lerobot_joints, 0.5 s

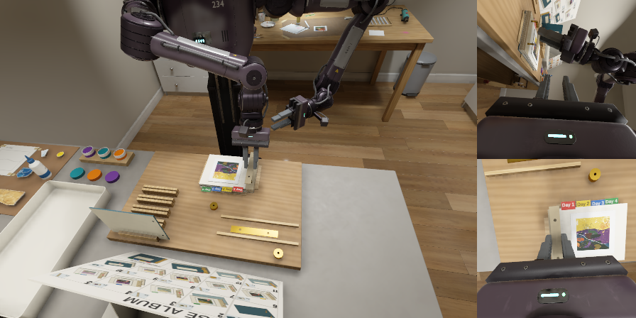R joints 96 -12 -112 79 -73 -10 13, 475 101 83, 34 -7 -94, -20 -98 1, 19. L joints 22 89 -91 118 38 43 -39, 336 197 131, 48 -88 0, 0 0 100, 25. Torso joints 792. Base. Camera 984 96 663, -68 -4 -73, 2 100 -8
{"right_j1.pos": 96.0, "right_j2.pos": -11.7, "right_j3.pos": -112.0, "right_j4.pos": 79.4, "right_j5.pos": -73.0, "right_j6.pos": -9.7, "right_j7.pos": 13.5, "right_grip.pos": 17, "left_j1.pos": 22.2, "left_j2.pos": 88.8, "left_j3.pos": -91.3, "left_j4.pos": 117.6, "left_j5.pos": 38.0, "left_j6.pos": 43.4, "left_j7.pos": -38.6, "left_grip.pos": 22, "t1.pos": 791.5, "forward.pos": 0.0, "left.pos": 0.0, "turn_left.pos": 0.0}

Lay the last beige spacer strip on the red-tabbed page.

{"right_j1.pos": 95.5, "right_j2.pos": -13.0, "right_j3.pos": -112.3, "right_j4.pos": 77.2, "right_j5.pos": -72.5, "right_j6.pos": -9.6, "right_j7.pos": 12.7, "right_grip.pos": 0, "left_j1.pos": 22.2, "left_j2.pos": 88.8, "left_j3.pos": -91.3, "left_j4.pos": 117.6, "left_j5.pos": 38.0, "left_j6.pos": 43.4, "left_j7.pos": -38.6, "left_grip.pos": 22, "t1.pos": 791.5, "forward.pos": 0.0, "left.pos": 0.0, "turn_left.pos": 0.0}
